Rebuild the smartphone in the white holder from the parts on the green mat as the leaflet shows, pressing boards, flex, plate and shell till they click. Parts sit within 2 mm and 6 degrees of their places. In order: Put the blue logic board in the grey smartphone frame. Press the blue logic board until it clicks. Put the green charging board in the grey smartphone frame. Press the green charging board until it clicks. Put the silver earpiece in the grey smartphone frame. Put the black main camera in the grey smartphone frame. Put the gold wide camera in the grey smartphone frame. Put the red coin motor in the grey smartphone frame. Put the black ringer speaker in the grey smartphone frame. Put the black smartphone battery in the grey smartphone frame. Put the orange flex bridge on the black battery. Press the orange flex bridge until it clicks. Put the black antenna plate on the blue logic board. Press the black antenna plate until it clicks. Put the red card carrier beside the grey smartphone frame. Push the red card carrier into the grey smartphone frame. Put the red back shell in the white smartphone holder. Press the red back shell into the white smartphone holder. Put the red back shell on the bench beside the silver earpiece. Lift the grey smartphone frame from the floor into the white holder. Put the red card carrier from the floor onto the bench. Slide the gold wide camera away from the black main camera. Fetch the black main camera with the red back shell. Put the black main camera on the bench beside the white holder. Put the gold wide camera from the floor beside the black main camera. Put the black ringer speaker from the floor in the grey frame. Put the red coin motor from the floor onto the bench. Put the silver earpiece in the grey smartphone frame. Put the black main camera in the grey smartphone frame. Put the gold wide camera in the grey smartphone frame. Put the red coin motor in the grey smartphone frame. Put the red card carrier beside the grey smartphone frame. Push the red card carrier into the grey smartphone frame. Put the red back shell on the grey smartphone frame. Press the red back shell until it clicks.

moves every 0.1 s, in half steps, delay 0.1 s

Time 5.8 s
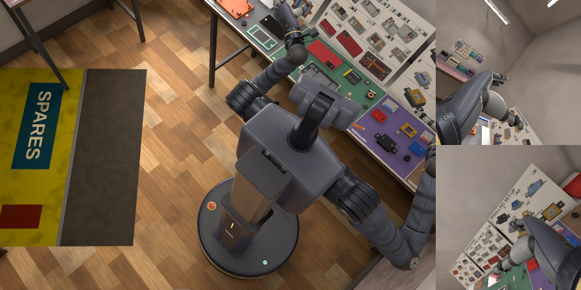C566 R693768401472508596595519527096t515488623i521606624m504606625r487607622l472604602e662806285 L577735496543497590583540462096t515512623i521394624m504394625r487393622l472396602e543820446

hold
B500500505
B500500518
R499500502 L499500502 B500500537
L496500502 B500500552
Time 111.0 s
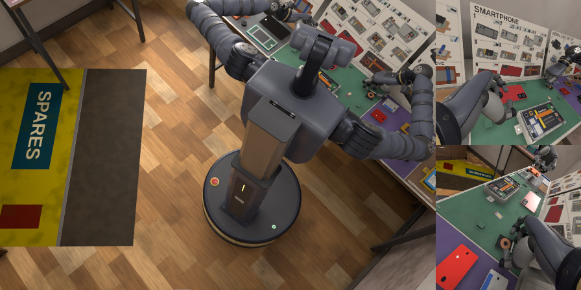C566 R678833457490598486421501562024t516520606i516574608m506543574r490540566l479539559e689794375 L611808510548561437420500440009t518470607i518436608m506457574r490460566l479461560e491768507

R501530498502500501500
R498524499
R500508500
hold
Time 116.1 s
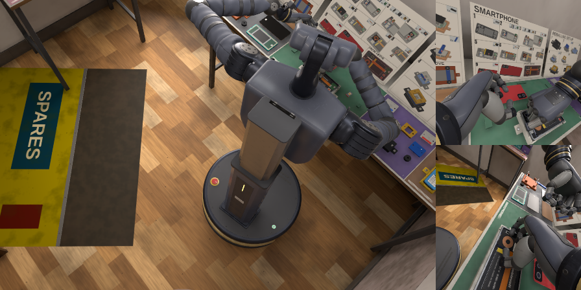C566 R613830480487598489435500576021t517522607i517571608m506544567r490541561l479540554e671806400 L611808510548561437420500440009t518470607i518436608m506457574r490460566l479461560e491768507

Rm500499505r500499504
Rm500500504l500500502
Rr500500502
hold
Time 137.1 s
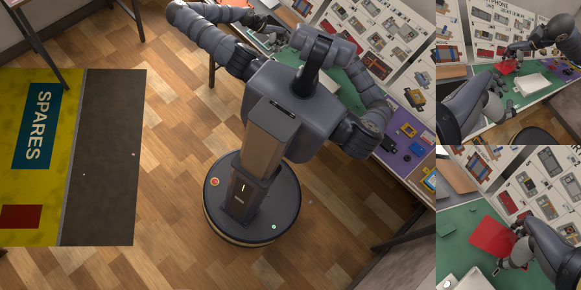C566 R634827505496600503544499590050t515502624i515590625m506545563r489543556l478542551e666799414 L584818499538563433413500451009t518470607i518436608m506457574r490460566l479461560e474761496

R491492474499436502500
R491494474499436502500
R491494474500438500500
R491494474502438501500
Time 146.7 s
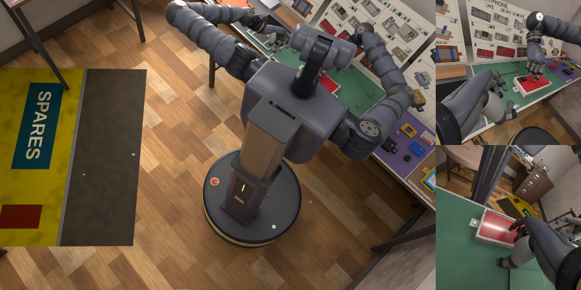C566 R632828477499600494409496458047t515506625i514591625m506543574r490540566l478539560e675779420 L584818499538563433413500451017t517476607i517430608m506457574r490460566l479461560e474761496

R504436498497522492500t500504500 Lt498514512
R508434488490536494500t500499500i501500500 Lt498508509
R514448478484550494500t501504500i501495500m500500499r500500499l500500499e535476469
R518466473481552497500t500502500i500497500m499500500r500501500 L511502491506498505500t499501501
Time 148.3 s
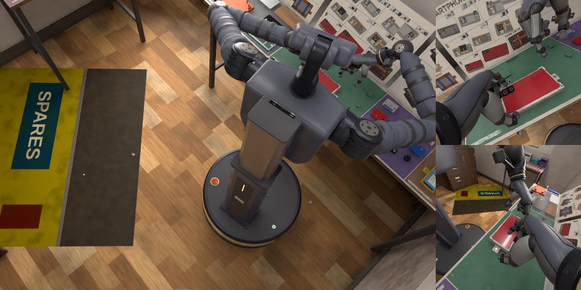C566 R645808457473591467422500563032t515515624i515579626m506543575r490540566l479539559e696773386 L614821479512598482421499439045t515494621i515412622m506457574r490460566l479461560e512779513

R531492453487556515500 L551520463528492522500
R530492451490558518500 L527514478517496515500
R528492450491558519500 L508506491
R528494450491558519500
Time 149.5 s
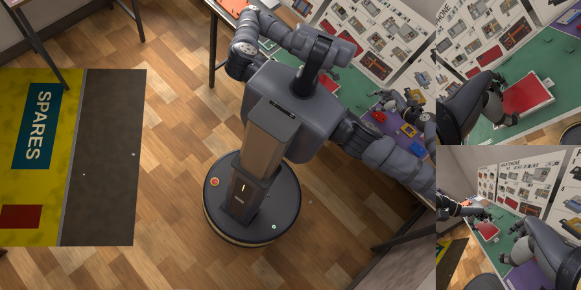C566 R661802428428564527535500594032t515515624i515579626m506543575r490540566l479539559e685753317 L623825473499600499424499435045t515494621i515412622m506457574r490460566l479461560e544783512

R504500493500508503500
hold
R500500500500500500500
R500500500
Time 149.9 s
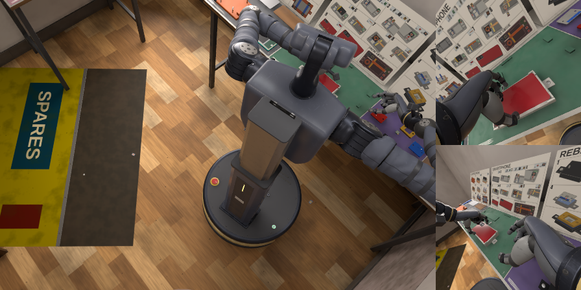C566 R662802427428562533541500591032t515515624i515579626m506543575r490540566l479539559e682749313 L623825473499600499424499435045t515494621i515412622m506457574r490460566l479461560e544783512

hold
hold
L502512501
L503522500501500498500
L501524498
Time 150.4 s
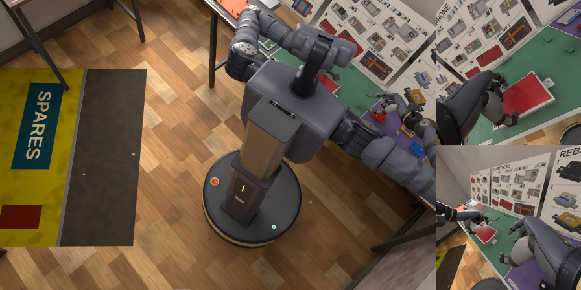C566 R662802427428562533542500591032t515515624i515579626m506543575r490540566l479539559e682749313 L623825473500600499424499435045t515494621i515412622m506457574r490460566l479461560e544783512

L500518500
L500510500t499500500
hold
Lt498499501
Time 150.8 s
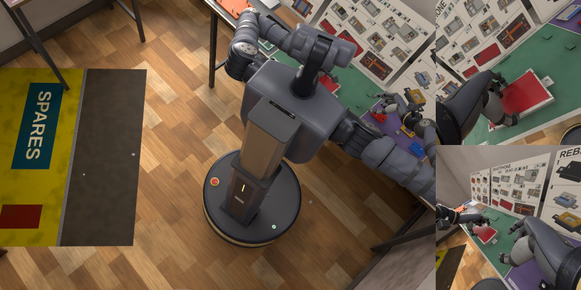C566 R662802427428562533542500591032t515515624i515579626m506543575r490540566l479539559e682749313 L623829473500600500424500435045t514495621i515412622m506457574r490460566l479461560e544785511

hold
Lt500499500
Lt501497496
L499510502t501495499i500505500m500500499r500500499l500500499
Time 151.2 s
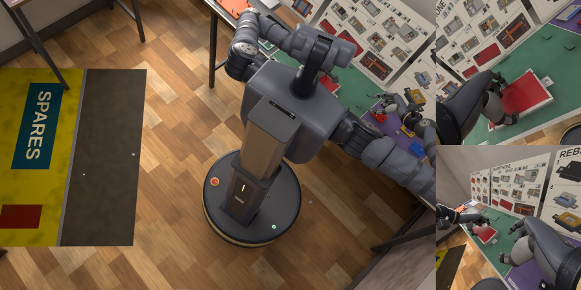C566 R662802427428562533542500591032t515515624i515579626m506543575r490540566l479539559e682749313 L623828473500600500424500435045t514494621i515412622m506457574r490460566l479461560e544785511

Li500506500m501500497r500500497l500500497
Lt501495500i500506499
Lm500500497r500500497l500500497
Lm500500497r500500497l500500498
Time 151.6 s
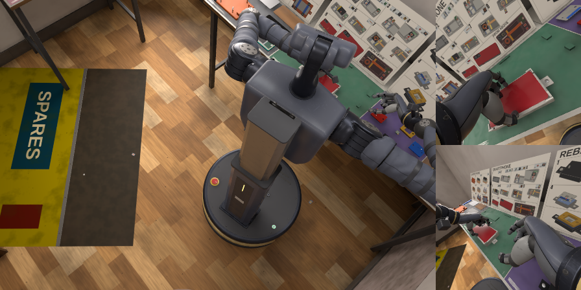C566 R662802427428562533542500591032t515515624i515579626m506543575r490540566l479539559e682749313 L623829473500600500424500435042t514491620i515413622m507457572r490460563l479461557e544785511

hold
Lm500500497r500499498l500499498
hold
hold
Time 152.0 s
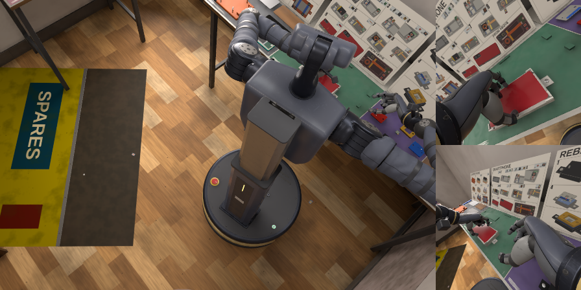C566 R662802427428562533542500591032t515515624i515579626m506543575r490540566l479539559e682749313 L623829473500600500424500435040t515491620i515415621m506457569r490460561l478460555e544785511

hold
hold
hold
L500504503
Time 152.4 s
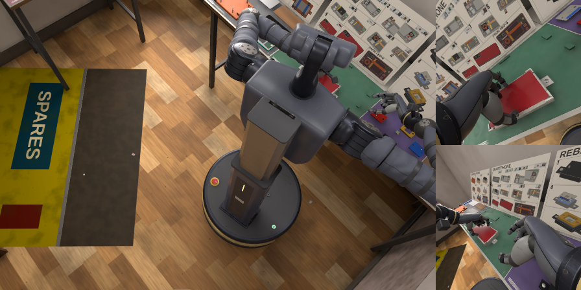C566 R662802427428562533542500591032t515515624i515579626m506543575r490540566l479539559e682749313 L623829473500600500424500435040t515491620i515415621m506457567r490459560l478460554e544785511

L500500503
L500494503
L502488501
L500480500
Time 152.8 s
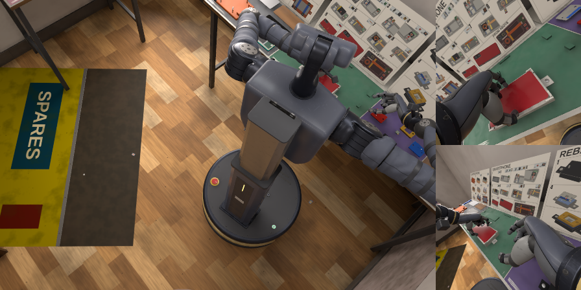C566 R662802427428562533542500591032t515515624i515579626m506543575r490540566l479539559e682749313 L623828473500600500424500435040t515491620i515415621m506457567r490459560l478460554e544785511

L500476500m500499499
L502484501
hold
hold
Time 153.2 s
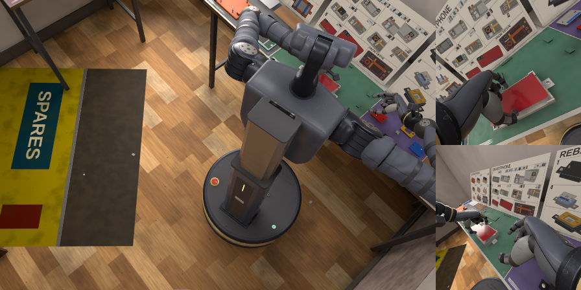C566 R662802427428562533542500591032t515515624i515579626m506543575r490540566l479539559e682749313 L623824473500600500424500435037t515489619i515418621m506456567r490459560l478460554e544783512

hold
L500500500
hold
L500506500
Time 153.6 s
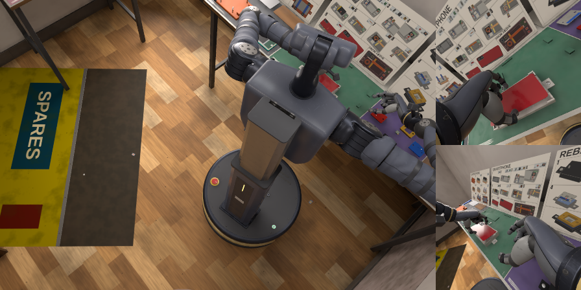C566 R662802427428562533542500591032t515515624i515579626m506543575r490540566l479539559e682749313 L623824473500600500424500435037t515489619i515418621m506456566r490459560l478460554e545783512

L500512500499500502500
L502516501497500503500
L502516501497500503500
L502512501
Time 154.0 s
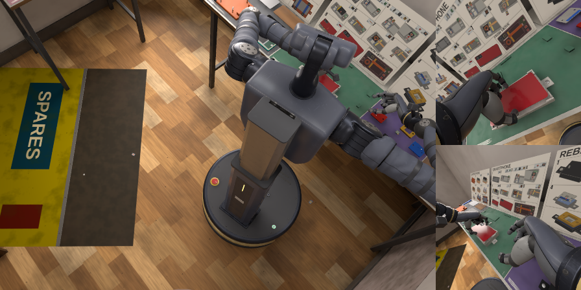C566 R662802427428562533542500591032t515515624i515579626m506543575r490540566l479539559e682749313 L623826473499600499424498435038t515490619i515418621m506456566r490459560l478460554e544784511

hold
hold
hold
Lt499498500m500500501
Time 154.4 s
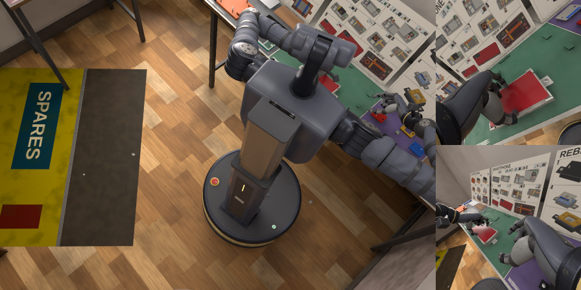C566 R662802427428562533542500591032t515515624i515579626m506543575r490540566l479539559e682749313 L623828473498600498424498435038t515490619i515418621m506456566r490459560l478460554e544785511

Lt499500501i500498501m500501503r500500502l500500502
L502502501t500503502i500495502m500500506r500501505l501502503
Lt500504502i500494502m500500506l500501503
Lt500505501i500494501m500500505r500500504
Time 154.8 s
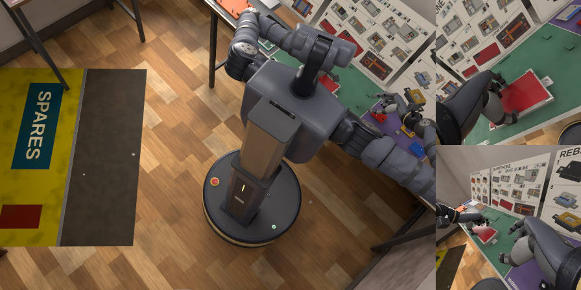C566 R662802427428562533542500591032t515515624i515579626m506543575r490540566l479539559e682749313 L623828473499600498424498435039t515491621i515417622m506457570r490459562l478460556e544785511

Lt499503500i500495500r500500502l500500502
Lt498501500i500498500m500500501
Lt499500500
Li500501500l501500501
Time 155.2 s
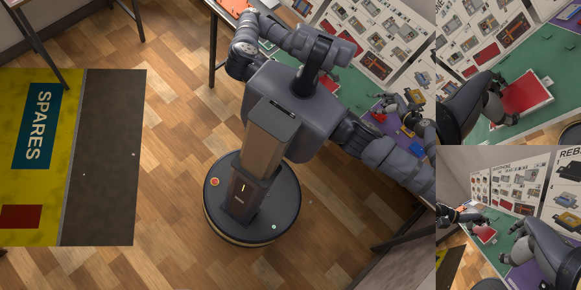C566 R662802427428562533542500591032t515515624i515579626m506543575r490540566l479539559e682749313 L623828473498600498424498435046t514495622i515411623m506457574r490460566l478461559e544785511

Lt501500500
Lt501498498i500502498
L498500499501500498500t501496501i500505500m500500499
L498498499503500497500t500500499i500501498m500500499
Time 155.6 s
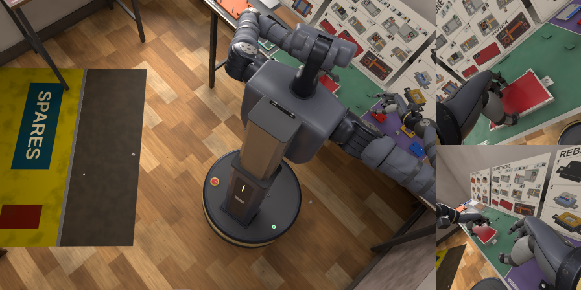C566 R662802427428562533542500591032t515515624i515579626m506543575r490540566l479539559e682749313 L623828473498600498424498435045t514494621i515412622m506456574r490460566l479461559e544785511

Lt499500499m499500500
L500500500m500500501
hold
Lt501500499
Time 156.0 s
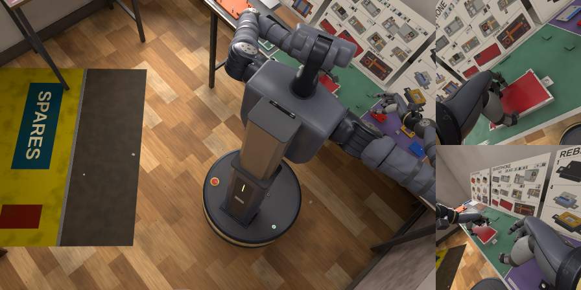C566 R662802427428562533542500591032t515515624i515579626m506543575r490540566l479539559e682749313 L623828473500600499424499435043t514493620i515413620m506456574r490460566l479461559e544785511

Lt501500499
hold
hold
L498504499
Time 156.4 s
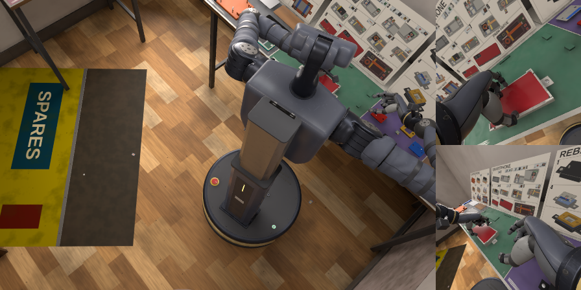C566 R662802427428562533542500591032t515515624i515579626m506543575r490540566l479539559e682749313 L623828473500600499424499435043t515493619i515413620m506456575r490460566l479461559e544785511

L498506499501500498500
hold
hold
Lt500501500
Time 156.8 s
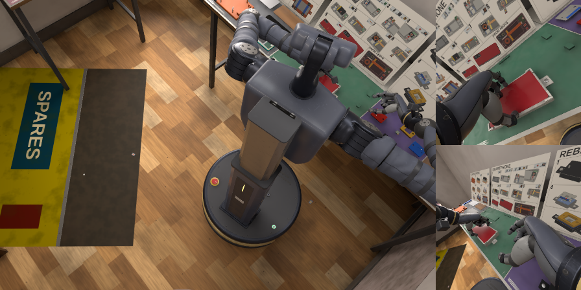C566 R662802427428562533542500591032t515515624i515579626m506543575r490540566l479539559e682749313 L623829472500600500424500435043t515493619i515413620m506456575r490460566l479461559e544786511

hold
hold
Lt500501501
L500502500
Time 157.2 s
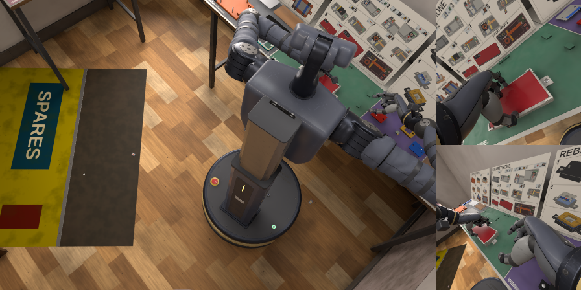C566 R662802427428562533542500591032t515515624i515579626m506543575r490540566l479539559e682749313 L623829473500600500424500435043t515493619i515413620m506456575r490460566l479461559e544786511

L498504499
hold
hold
hold
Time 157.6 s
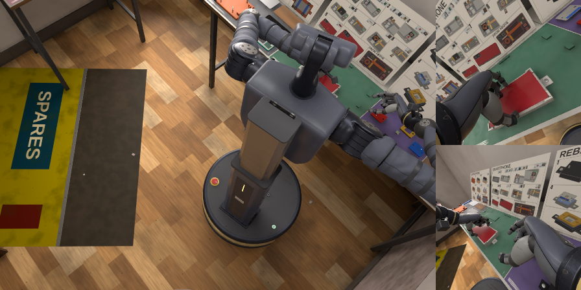C566 R662802427428562533542500591032t515515624i515579626m506543575r490540566l479539559e682749313 L623829472500600500424500435043t515493620i515413620m506456575r490460566l479461559e544786511

hold
hold
L499504502499500502500t501501500
hold
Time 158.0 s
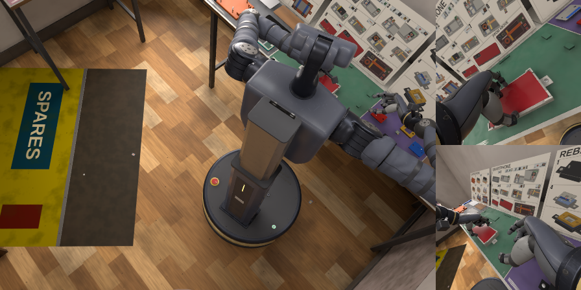C566 R662802427428562533542500591032t515515624i515579626m506543575r490540566l479539559e682749313 L623829472500600500424500435043t515493620i515413620m506456575r490460566l479461559e544786511

hold
L498504499
hold
hold
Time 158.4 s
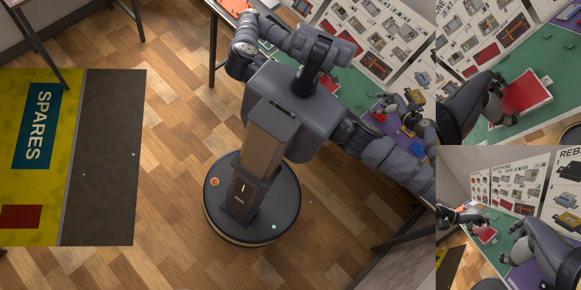C566 R662802427428562533542500591032t515515624i515579626m506543575r490540566l479539559e682749313 L623829473500600499424499435043t515493620i515413620m506456575r490460566l479461559e544786511

L500506500t500500499i499502498
Lt500498500i500503500m500500499
L498508499t500495500i500505500m500500497r500500498l500500498
Lt500495499r500500497
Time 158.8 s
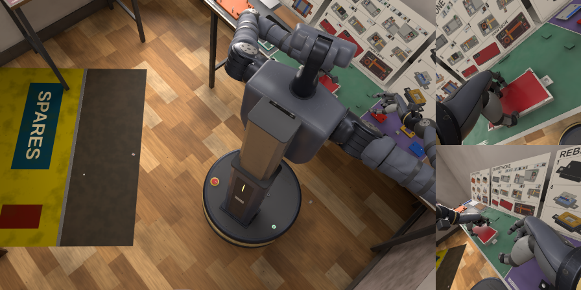C566 R662802427428562533542500591032t515515624i515579626m506543575r490540566l479539559e682749313 L623829473499600499424499435043t515493619i515414619m506456575r490460566l479461559e544786511

Lt500495499m500500497l500500497
Lm500500497r500500497
Li501505500m500500497r500500497l500499498
hold
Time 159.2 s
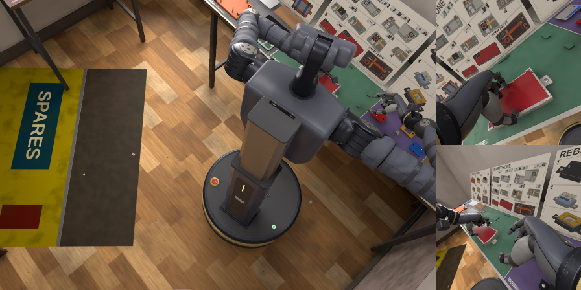C566 R662802427428562533542500591032t515515624i515579626m506543575r490540566l479539559e682749313 L623829472500600499424499435040t515490619i515414619m506456570r490460563l479461556e544786511

Lm500500498r500499498l500499498
hold
hold
L500502500
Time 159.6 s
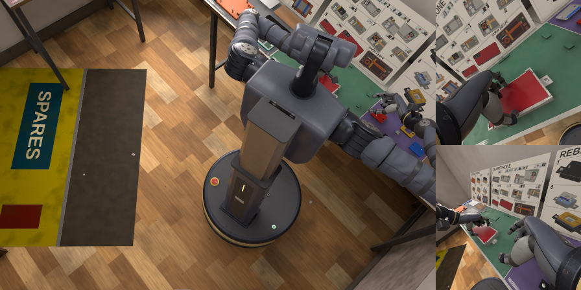C566 R662802427428562533542500591032t515515624i515579626m506543575r490540566l479539559e682749313 L623829472500600499424499435041t515491619i515414619m506456568r490459560l478460554e544786511

L500496500
L500490500
L500484500
L500484500
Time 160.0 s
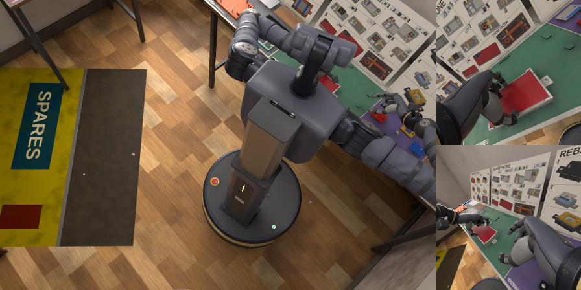C566 R662802427428562533542500591032t515515624i515579626m506543575r490540566l479539559e682749313 L623828472499600499424499435041t515491619i515414620m506456568r490459560l478460554e544785511

L500486500
L500490500
hold
hold
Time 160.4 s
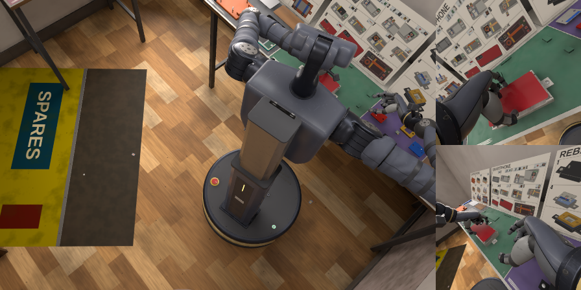C566 R662802427428562533542500591032t515515624i515579626m506543575r490540566l479539559e682749313 L623825472499600499424499435040t515491619i515414620m506456568r490459560l478460554e544784511

hold
L512490513
L523480528e506478508
L525484544e496476510
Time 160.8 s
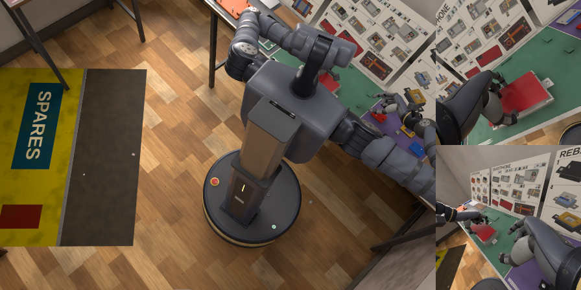C566 R662802427428562533542500591032t515515624i515579626m506543575r490540566l479539559e682749313 L624824473499600499424499435040t515490619i515414620m506456568r490459560l478460554e545784512

L519494554e484482510
L515502561e476486509
L513506564
L513506567
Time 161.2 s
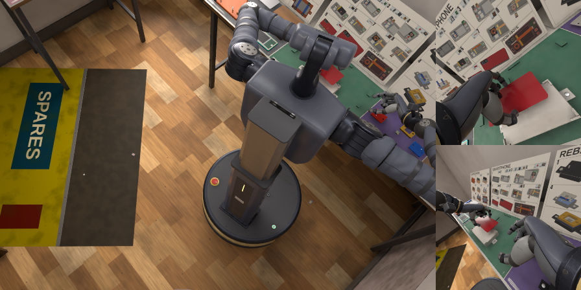C566 R662802427428562533542500591032t515515624i515579626m506543575r490540566l479539559e682749313 L629822484499600499424499435040t515490619i515414620m506456568r490459560l478460554e542779514

L514506566
L513506564
L512510559
L510518546
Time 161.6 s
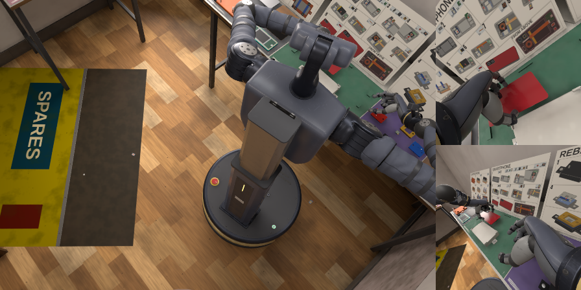C566 R662802427428562533542500591032t515515624i515579626m506543575r490540566l479539559e682749313 L632824498499600499424499435040t515490619i515414620m506456568r490459560l478460554e538778515

L506526529
L501528514
L499526504
L500526500e498504499
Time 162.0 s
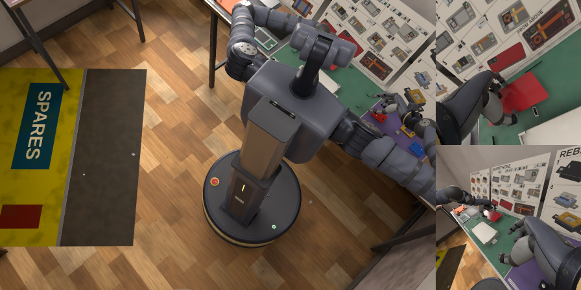C566 R662802427428562533542500591032t515515624i515579626m506543575r490540566l479539559e682749313 L633829506499600499424499435040t515490619i515414620m506456568r490459560l478460554e537779514

L501522498
L500512500
hold
hold
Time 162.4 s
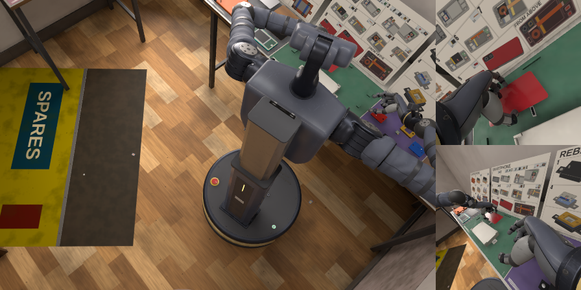C566 R662802427428562533542500591032t515515624i515579626m506543575r490540566l479539559e682749313 L633833505499600499424499435040t515490619i515414620m506456568r490459560l478460554e537780514

L500500500
hold
L503500503
L508500507
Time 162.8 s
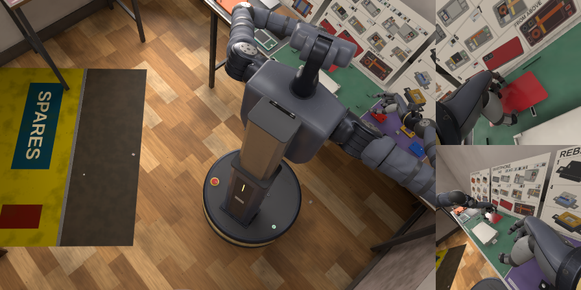C566 R662802427428562533542500591032t515515624i515579626m506543575r490540566l479539559e682749313 L633833506499600499424499435040t515490619i515414620m506456568r490459560l478460554e537780514

L509500508
hold
hold
hold
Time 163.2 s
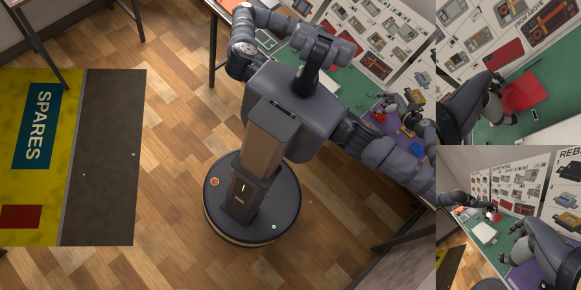C566 R662802427428562533542500591032t515515624i515579626m506543575r490540566l479539559e682749313 L634833507499600499424499435040t515490619i515414620m506456568r490459560l478460554e538780514

L498498499t501498500i500503500
Lt500499500i500501500
L500496500t500501502i500499502
Lt500502504i500497504
